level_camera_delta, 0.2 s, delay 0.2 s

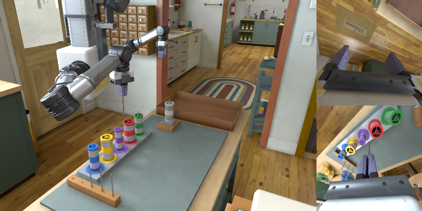R -159 384 1023, 0 100 -1, 80 1 60, 3. L 34 377 1817, 0 100 0, -21 0 -98, 94. Base. Camera 1513, 0 40 92, 100 0 0

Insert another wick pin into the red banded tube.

R516527538501500500497 L500500500500500500500
